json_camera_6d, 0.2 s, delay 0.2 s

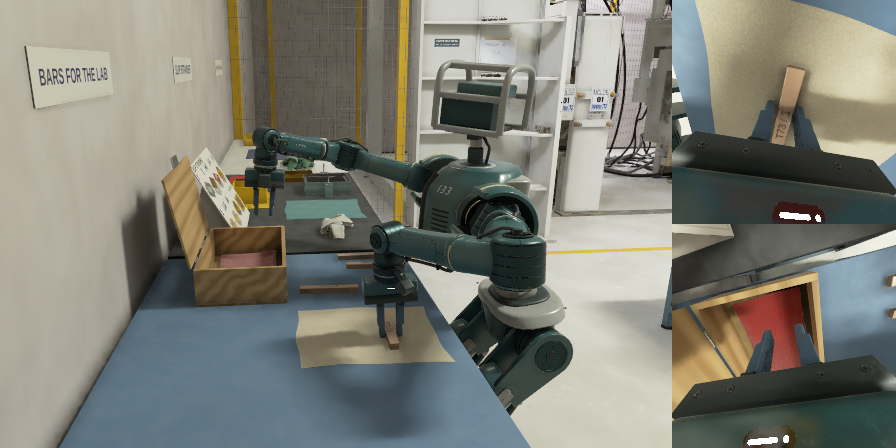R -208 -38 1607, -7 96 27, 99 4 11, 30. L 117 227 1191, 5 96 28, -100 7 -5, 26. Base. Camera 563, 0 -96 -28
{"right": {"position": [-0.208, -0.038, 1.607], "rotation": [-0.097, -0.278, 0.956, 0.993, 0.040, 0.112], "gripper": 0.030}, "left": {"position": [0.117, 0.227, 1.191], "rotation": [0.070, 0.277, -0.958, -0.996, 0.067, -0.053], "gripper": 0.026}, "base": [0.000, 0.000, 0.000]}

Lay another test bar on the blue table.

{"right": {"position": [-0.208, -0.038, 1.607], "rotation": [-0.097, -0.278, 0.956, 0.993, 0.040, 0.112], "gripper": 0.030}, "left": {"position": [0.105, 0.187, 1.174], "rotation": [0.075, 0.275, -0.959, -0.996, 0.058, -0.061], "gripper": 0.026}, "base": [0.000, 0.000, 0.000]}
